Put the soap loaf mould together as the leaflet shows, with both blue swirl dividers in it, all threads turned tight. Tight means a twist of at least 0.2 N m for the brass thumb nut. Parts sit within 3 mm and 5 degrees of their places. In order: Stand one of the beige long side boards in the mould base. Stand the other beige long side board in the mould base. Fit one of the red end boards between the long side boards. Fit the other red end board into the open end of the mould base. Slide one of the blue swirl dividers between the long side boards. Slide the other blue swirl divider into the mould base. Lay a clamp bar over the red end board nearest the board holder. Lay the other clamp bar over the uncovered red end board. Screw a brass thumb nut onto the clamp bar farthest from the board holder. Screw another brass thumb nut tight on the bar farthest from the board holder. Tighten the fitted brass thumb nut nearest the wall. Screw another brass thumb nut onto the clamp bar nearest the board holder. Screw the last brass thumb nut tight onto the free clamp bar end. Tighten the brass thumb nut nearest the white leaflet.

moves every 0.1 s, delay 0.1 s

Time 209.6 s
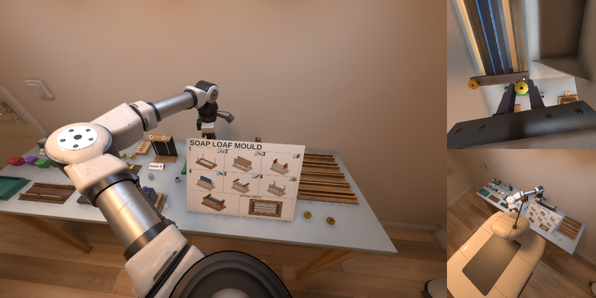C544 R488616378500600501503501400025e438553302

R500505500
hold
hold
R494506497
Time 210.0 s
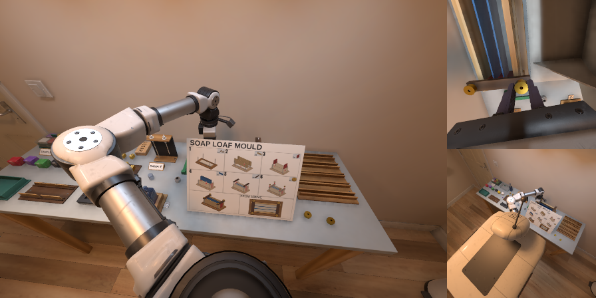C544 R488620378500600501503501400025e438555303

R489512494500499500500
R490514495
R496512498
R500511500
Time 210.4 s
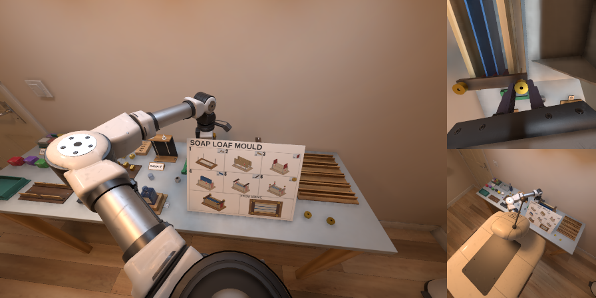C544 R485624377500600501504501400025e436557301

R500510500
R500506500
hold
hold
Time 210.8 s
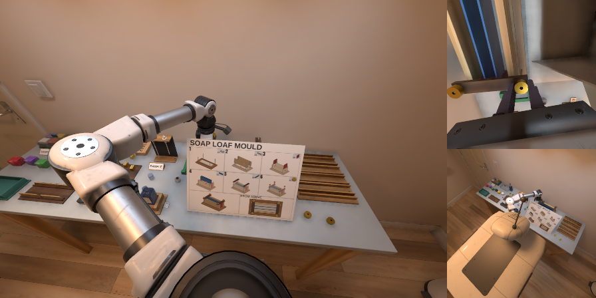C544 R485627377500600501504501400025e435558301

R500502500500522500500
R500501500499544500500
R500501500499555500500
R500501500500556500500
